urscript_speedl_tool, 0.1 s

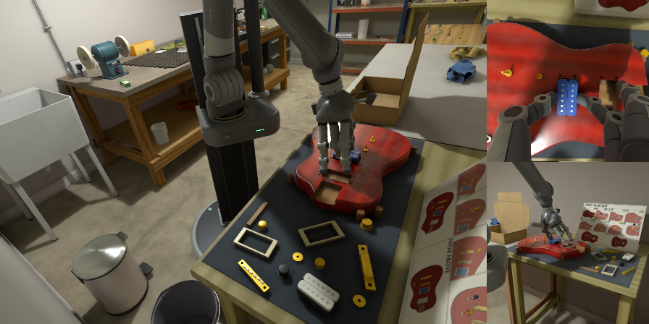R 246 451 652, 25 95 -19, -56 -2 -83, 32, tips 0 -30 175, 30 95 176, 0 26 178, -30 102 174. Base. Camera 1386, -7 58 81, 99 11 0

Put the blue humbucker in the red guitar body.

speedl(in_tool([0.001, -0.001, 0.024, -0.05, -0.19, -0.01]), a=5)
rq_move(226)
set_thumb([0.000, 0.000, 0.000])
set_index([0.000, 0.000, 0.000])
set_middle([0.000, 0.000, 0.000])
set_ring([0.000, 0.000, 0.000])
set_base([0.000, 0.000, 0.00])
